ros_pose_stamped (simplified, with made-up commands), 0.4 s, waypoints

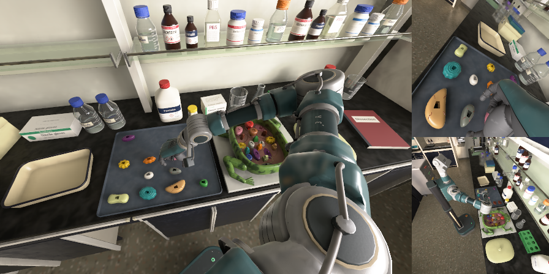R 442 -148 58, 0 -1 -100, 67 74 0, 42, tips 15 8 124, 15 86 125, 6 44 74, -10 40 66, -21 39 60. Base. Head -38 49. Camera 115 -52 596, 51 -40 -76, -61 -79 0
pose: {position: {x: 0.4420, y: -0.1478, z: 0.0575}, orientation: {x: 0.358, y: 0.934, z: -0.003, w: 0.004}}
gripper: {position: 0.0421}
thumb: {thumb_x: 0.0147, thumb_y: 0.0078, thumb_z: 0.1244}
index: {index_x: 0.0149, index_y: 0.0861, index_z: 0.1252}
middle: {middle_x: 0.0062, middle_y: 0.0436, middle_z: 0.0741}
ring: {ring_x: -0.0100, ring_y: 0.0404, ring_z: 0.0661}
little: {little_x: -0.0210, little_y: 0.0387, little_z: 0.0597}
base: {forward: 0.0000, left: 0.0000, turn_left: 0.000}
head: {pan: -0.662, tilt: 0.861}

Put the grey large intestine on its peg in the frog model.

pose: {position: {x: 0.4414, y: -0.1429, z: 0.0471}, orientation: {x: 0.356, y: 0.934, z: 0.000, w: 0.004}}
gripper: {position: 0.0424}
thumb: {thumb_x: 0.0148, thumb_y: 0.0075, thumb_z: 0.1244}
index: {index_x: 0.0150, index_y: 0.0863, index_z: 0.1252}
middle: {middle_x: 0.0063, middle_y: 0.0439, middle_z: 0.0740}
ring: {ring_x: -0.0101, ring_y: 0.0397, ring_z: 0.0659}
little: {little_x: -0.0207, little_y: 0.0386, little_z: 0.0597}
base: {forward: 0.0000, left: -0.0001, turn_left: 0.000}
head: {pan: -0.659, tilt: 0.861}
